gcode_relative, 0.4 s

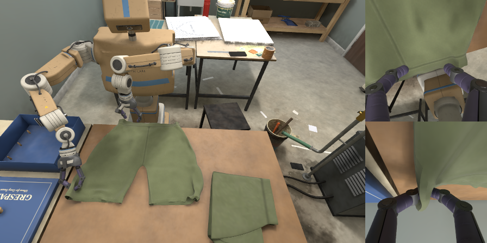R 655 -204 836, 70 14 -71, -14 99 5, 0, tips 0 -8 144, 0 8 143. L 313 -6 917, 0 0 -100, -30 -95 0, 58, tips 0 38 146, 0 -37 147. Base. Camera 946 232 1630, -66 3 -75, 0 100 4

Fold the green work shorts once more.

T1 G91 G1 X0.9 Y8.2 Z0.3 A0.1 B0.2 C-1.7 S0.0
T2 G91 G1 X0.0 Y-0.1 Z0.0 A0.0 B0.0 C0.0 S58.5
M100 (base) -5.2 -21.6 1.3
